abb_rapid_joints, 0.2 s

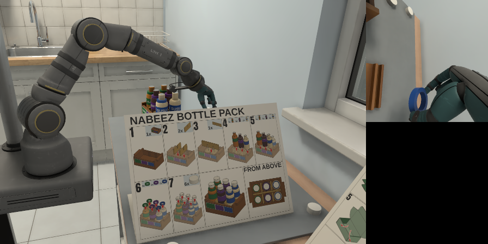R joints -25 30 -12 88 -1 19 -28, 618 129 147, 25 -34 -90, 80 60 0, 24, tips 13 13 104, 13 61 105, 5 37 53. Torso joints 486. Base. Camera 219 -835 540, 26 88 -39, 96 -28 2
MoveAbsJ [-24.8,30.1,-12.3,88.1,-0.9,19.1,-28.3], vmax, fine, tool0;
g_MoveTo 23.8;
Set_thumb [12.6,12.8,104.3];
Set_index [12.9,60.9,105.3];
Set_middle [5.5,37.4,53.0];
Set_torso [486.0];
Set_base [0.0,0.0,0.0];

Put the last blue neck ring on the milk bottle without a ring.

MoveAbsJ [-37.8,26.0,-16.4,89.2,-5.8,23.5,-19.6], vmax, fine, tool0;
g_MoveTo 9.1;
Set_thumb [13.6,22.3,103.3];
Set_index [13.9,51.4,103.3];
Set_middle [5.5,37.4,52.9];
